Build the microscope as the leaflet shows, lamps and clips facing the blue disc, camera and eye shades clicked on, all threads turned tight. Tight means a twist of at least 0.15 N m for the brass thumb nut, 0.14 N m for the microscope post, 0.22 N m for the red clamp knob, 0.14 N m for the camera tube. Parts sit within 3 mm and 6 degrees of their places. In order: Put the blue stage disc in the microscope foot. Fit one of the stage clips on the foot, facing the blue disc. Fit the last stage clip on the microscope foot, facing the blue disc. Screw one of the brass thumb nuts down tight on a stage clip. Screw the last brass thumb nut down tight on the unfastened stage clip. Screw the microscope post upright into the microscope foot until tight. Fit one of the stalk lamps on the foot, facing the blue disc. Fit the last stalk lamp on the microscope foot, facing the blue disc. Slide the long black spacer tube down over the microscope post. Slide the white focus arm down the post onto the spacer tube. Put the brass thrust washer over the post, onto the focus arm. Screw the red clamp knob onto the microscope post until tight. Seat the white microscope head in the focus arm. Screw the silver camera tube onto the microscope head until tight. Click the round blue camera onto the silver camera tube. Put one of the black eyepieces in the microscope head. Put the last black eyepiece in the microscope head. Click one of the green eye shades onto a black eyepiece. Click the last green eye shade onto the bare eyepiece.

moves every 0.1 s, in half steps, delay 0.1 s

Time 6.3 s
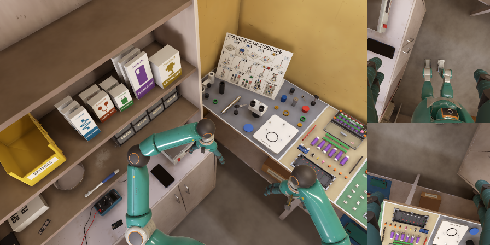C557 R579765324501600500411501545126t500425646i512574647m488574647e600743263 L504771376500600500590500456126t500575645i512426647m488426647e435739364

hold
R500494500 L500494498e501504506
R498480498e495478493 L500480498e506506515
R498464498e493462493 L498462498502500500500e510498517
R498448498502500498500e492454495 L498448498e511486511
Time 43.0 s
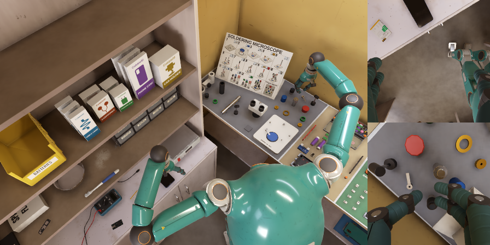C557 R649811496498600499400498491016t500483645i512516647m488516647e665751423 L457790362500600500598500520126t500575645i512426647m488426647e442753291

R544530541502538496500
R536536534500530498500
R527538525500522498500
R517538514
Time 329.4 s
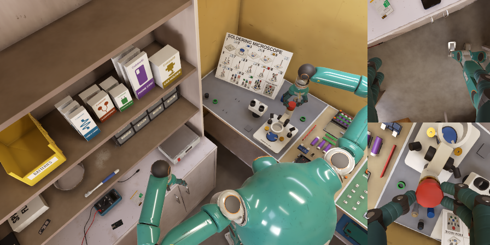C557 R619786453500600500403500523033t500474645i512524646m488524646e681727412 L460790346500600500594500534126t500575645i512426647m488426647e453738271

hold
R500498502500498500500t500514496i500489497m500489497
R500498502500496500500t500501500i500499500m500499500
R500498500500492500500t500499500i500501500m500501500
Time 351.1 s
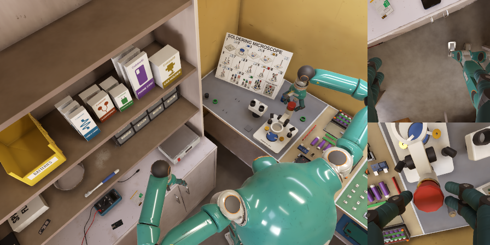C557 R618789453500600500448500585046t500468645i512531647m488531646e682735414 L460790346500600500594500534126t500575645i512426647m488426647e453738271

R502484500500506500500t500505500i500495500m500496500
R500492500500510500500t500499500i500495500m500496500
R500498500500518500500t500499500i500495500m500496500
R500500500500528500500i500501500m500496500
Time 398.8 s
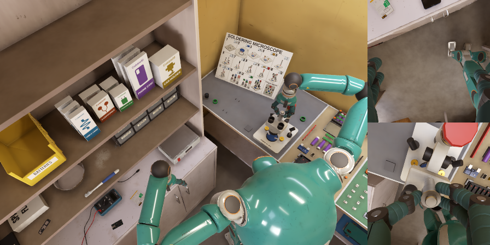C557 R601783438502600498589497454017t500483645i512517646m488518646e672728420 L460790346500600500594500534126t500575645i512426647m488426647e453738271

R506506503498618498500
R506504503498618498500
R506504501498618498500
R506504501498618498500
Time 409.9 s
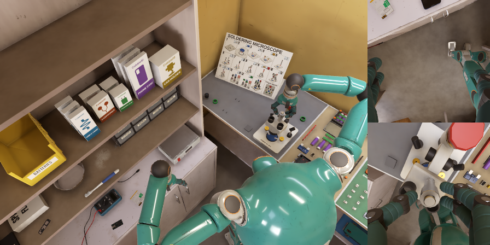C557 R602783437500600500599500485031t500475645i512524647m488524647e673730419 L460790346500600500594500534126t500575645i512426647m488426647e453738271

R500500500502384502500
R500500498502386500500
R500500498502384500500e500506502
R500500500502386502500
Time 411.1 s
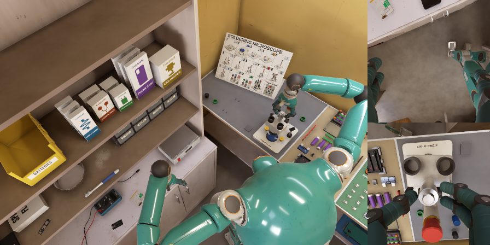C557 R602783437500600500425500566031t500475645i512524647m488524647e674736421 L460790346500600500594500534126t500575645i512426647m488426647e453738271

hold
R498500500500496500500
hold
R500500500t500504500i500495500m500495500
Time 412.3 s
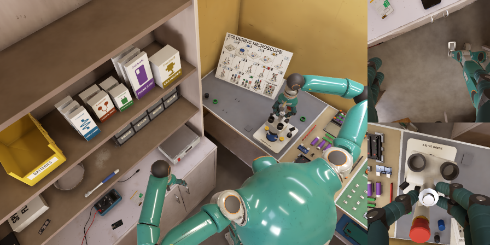C557 R602784437500600500418500558021t500479646i512517647m488516647e674736421 L460790346500600500594500534126t500575645i512426647m488426647e453738271

R498500500498610498500i500485495
R498500500500614498500i500486495
R498500500500616498500
R498500500498616498500
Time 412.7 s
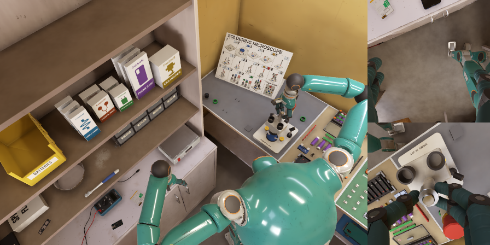C557 R602784437500600499482501598018t500480645i512516646m488515646e674734420 L460790346500600500594500534126t500575645i512426647m488426647e453738271

R498500502498616498500e500486496
R498500502498616498500
R498500502498614498500t500521491i500484494m500486495
R498500502498616500500t500518493i500486495m500488496
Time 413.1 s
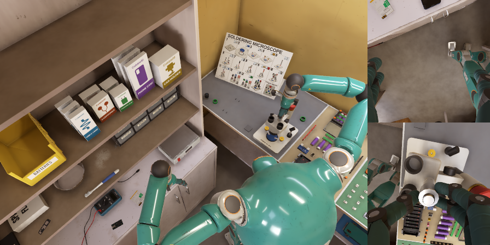C557 R602784437500600499563500578018t500480645i512516646m488515646e674732420 L460790346500600500594500534126t500575645i512426647m488426647e453738271

R500500502500616498500t500521491i500484494m500486495e500488496
R500500502498616498500t500523489i500482493m500484493
R500500502498616498500t500525488i500480492m500482492
R500500502498616498500
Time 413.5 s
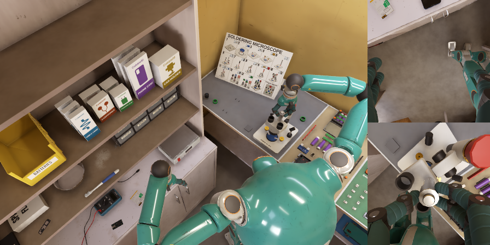C557 R602784437500600499600500503018t500481645i512516646m488515646e673730419 L460790346500600500594500534126t500575645i512426647m488426647e453738271

R500500502500616498500t500523490i500482493m500484493e501486494
R500500502500616498500t500519492i500485494m500487495
R502500502498614500500t500518493i500486495m500488495
R502500502498614500500
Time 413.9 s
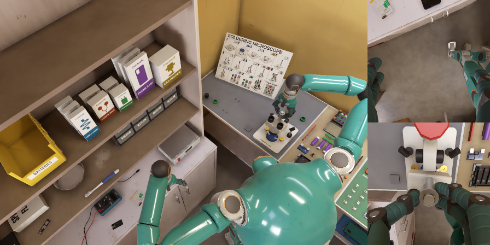C557 R602784437500600500567500426018t500481645i512516646m488515646e673728418 L460790346500600500594500534126t500575645i512426647m488426647e453738271

R502500502498616498500t500520491i500483494m500485494e500490496
R502500502498616498500t500522490i500481493m500483493
R502500500500616498500t500525488i500479491m500481492
R502500500500616498500e501486494
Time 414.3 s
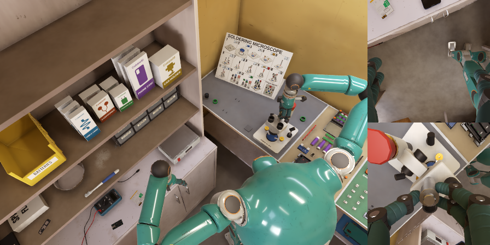C557 R602784438500600499488499401018t500481645i512517647m488515646e673726418 L460790346500600500594500534126t500575645i512426647m488426647e453738271

R502500500498614498500
R502500500498616500500
R502498500500616498500
R502498500500606498500
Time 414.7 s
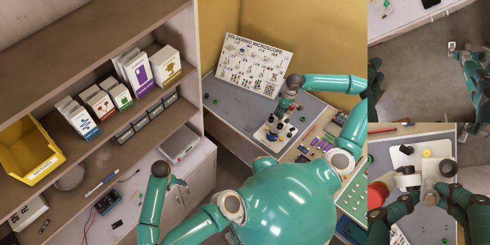C557 R602784437500600499417499444017t500482645i512517647m488515646e673724417 L460790346500600500594500534126t500575645i512426647m488426647e453738271

R500500500500566500500
R500498500500526500500
hold
Rt500519492i500483494m500486494
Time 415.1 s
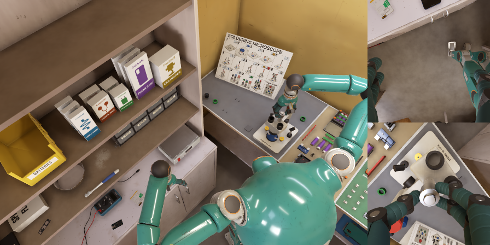C557 R602784437500600500400500493017t500482645i512517647m488515646e673723416 L460790346500600500594500534126t500575645i512426647m488426647e453738271

Rt500513495i500488496m500490496
R500498500500498500500t500505499i500496499m500497499
R500500502500496500500t500499500i500501500m500501500
R500500502500492500500t500498500i500502500m500502500
R500500500500486500500t500497500i500503500m500503500
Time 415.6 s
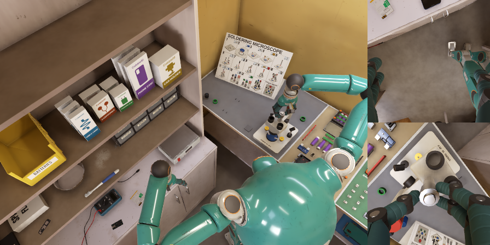C557 R602784437500600500400500491020t500480645i512518647m488516647e673723416 L460790346500600500594500534126t500575645i512426647m488426647e453738271

R500500500500476500500t500497500i500503500m500504500e500496498
R500500500500462500500t500496500i500505499m500506500
R500500500500432502500t500498500i500503499
R500502500500402502500
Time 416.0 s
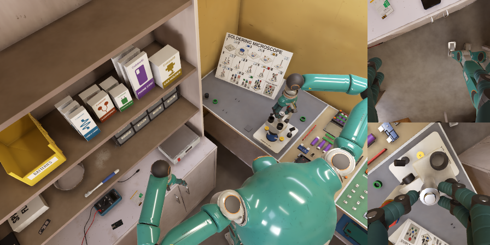C557 R602784437500600500404500473028t500476645i512522647m488521647e673723416 L460790346500600500594500534126t500575645i512426647m488426647e453738271

R500500502502388502500
R500500502502384500500e500502502
R500500500502384500500
R498498498502384502500
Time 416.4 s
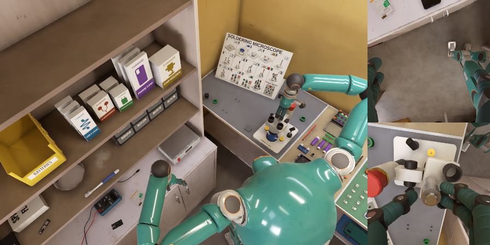C557 R602784438500600500451500413031t500475645i512524646m488524647e673725417 L460790346500600500594500534126t500575645i512426647m488426647e453738271

R498498500502384502500
R500500500502386502500
R500500500500384502500e498508504
R498500500500384500500
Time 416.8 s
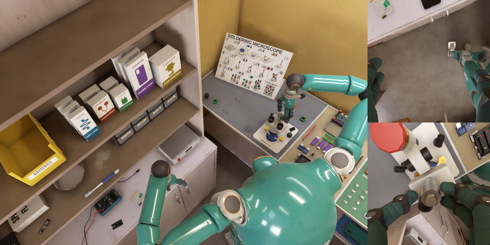C557 R602784438500600500534500406031t500475645i512524646m488524647e674728418 L460790346500600500594500534126t500575645i512426647m488426647e453738271

R498500498502386502500
R500502498502386502500e502508502
R502500500502386502500
R500498500502386502500
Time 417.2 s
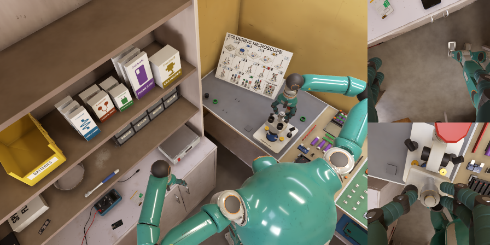C557 R602784437500600499594500465031t500475645i512524646m488524647e673729419 L460790346500600500594500534126t500575645i512426647m488426647e453738271

R500498500502386502500
R500500498502384502500e498504502
R500500498502384502500
R500500498502386502500
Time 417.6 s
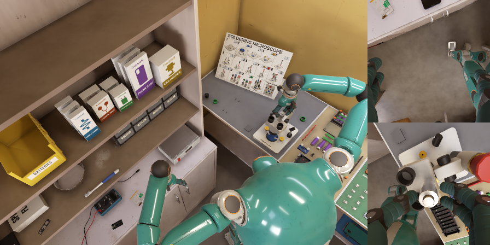C557 R602784437500600499588500548031t500475645i512524646m488524647e674731419 L460790346500600500594500534126t500575645i512426647m488426647e453738271

R502502500502386502500
R500500500502384502500e500506502
R500500500502384500500
R500500500502384500500
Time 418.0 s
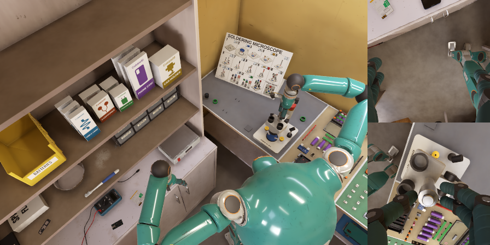C557 R602784437499600500522500598031t500475645i512524646m488524647e674733420 L460790346500600500594500534126t500575645i512426647m488426647e453738271

R502500500500386502500
R502500500500384502500e504508500
R502500500502384502500
R500500500502392502500
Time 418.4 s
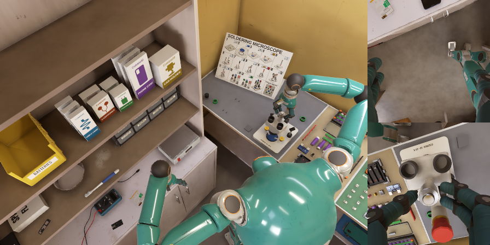C557 R602784437500600499440501580031t500475645i512524646m488524647e674736421 L460790346500600500594500534126t500575645i512426647m488426647e453738271

R500502500500432500500
R500500502500476500500
hold
hold
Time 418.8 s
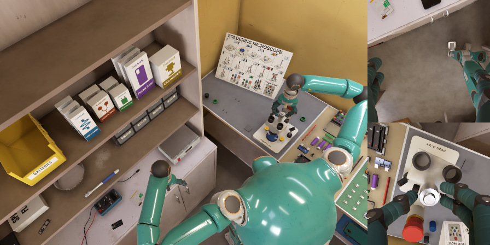C557 R602784437500600499408500540031t500475645i512524646m488524647e674737421 L460790346500600500594500534126t500575645i512426647m488426647e453738271

R500500498502502500500t500504500i500496500m500496500
R500502498502504500500t500505500m500495500
R500502500500508500500t500505500i500496500m500495500
R500502500500514500500t500505500i500496500m500495500
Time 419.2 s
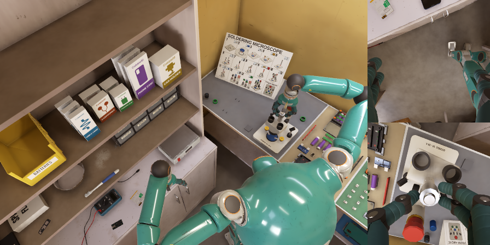C557 R602784437500600500409500542025t500479646i512521646m488520647e674737421 L460790346500600500594500534126t500575645i512426647m488426647e453738271

R500500500500524500500t500499500i500496500m500495500
R500500500500538500500t500499500i500501500m500495500
R498500500498568500500t500506498i500497499m500496499e500488496
R500500500498598498500t500518494i500490497m500490496
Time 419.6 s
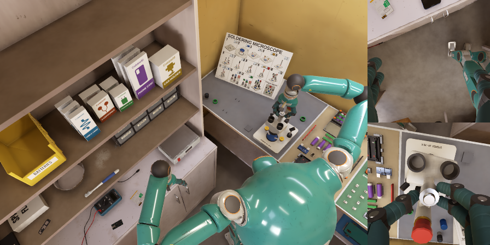C557 R602784437500600500422500562023t500478646i512519647m488517647e674737421 L460790346500600500594500534126t500575645i512426647m488426647e453738271

R500500498498612498500t500521491i500486495m500487494
R498500500500616500500t500519492m500488495
R498500502500614500500e500486496
R498500502498614500500
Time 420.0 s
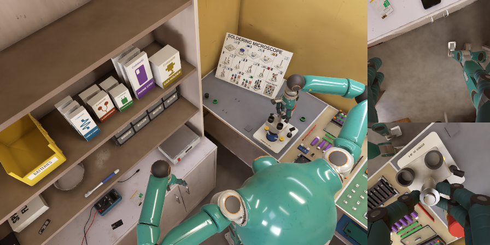C557 R602784437500600501493499600018t500482645i512518646m488515646e674735420 L460790346500600500594500534126t500575645i512426647m488426647e453738271

R498500500498616498500t500519492i500486495m500488495
R498500502498614498500t500521490i500484494m500486494
R500500502498616500500t500520491i500485495m500487495
R500500502500616500500t500519492i500486495m500488495e501486494
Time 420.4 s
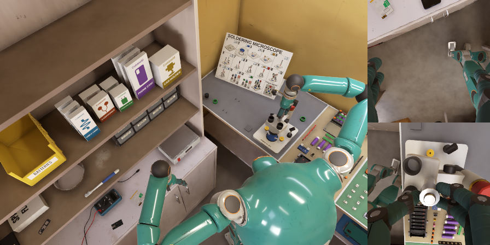C557 R602784437500600500570500571018t500482645i512518646m488515646e674733420 L460790346500600500594500534126t500575645i512426647m488426647e453738271

R500500502498616498500t500518493i500487496m500489496
R500500502498616498500
R500500502498616500500
R502500502500616500500t500520491i500485494m500487494e501486494
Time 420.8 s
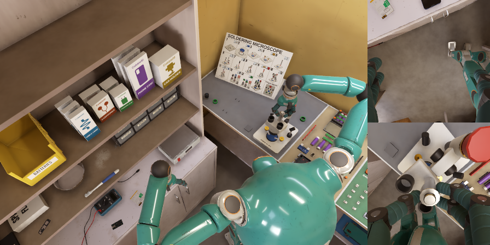C557 R602784437500600500600500492018t500482645i512518646m488516646e673730419 L460790346500600500594500534126t500575645i512426647m488426647e453738271

R502500502498614500500t500522489i500483493m500485493
R502500502498614500500t500524488i500481492m500483492
R502500502498616498500m500483493
R502500500498616498500t500519492i500486495m500487495
